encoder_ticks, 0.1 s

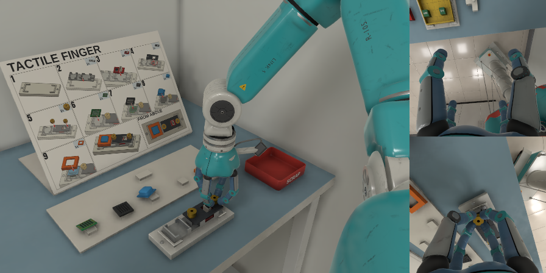R joints -12 130 -32 121 -65 35 118, 249 -544 50, 1 -1 -100, 37 93 0, 14, tips 0 -13 123, 14 0 122, 0 15 123, -13 0 123. L joints 106 18 -66 74 -77 100 -9, 416 -50 260, 0 0 -100, 0 -100 0, 126, tips 0 73 123, 73 0 123, 0 -73 123, -73 0 123. Torso joints 472. Camera 208 36 536, 10 -85 -51, -99 -14 4
1917,3528,1682,3421,1312,2446,3392,14,0,-13,123,14,0,122,0,15,123,-13,0,123,3259,2253,1298,2895,1171,3188,1941,126,0,73,123,73,0,123,0,-73,123,-73,0,123,472

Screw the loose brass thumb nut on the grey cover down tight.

1916,3528,1683,3422,1312,2446,3396,0,0,-12,122,13,0,122,0,13,123,-12,0,122,3259,2253,1299,2895,1171,3188,1941,126,0,73,123,73,0,123,0,-73,123,-73,0,123,472
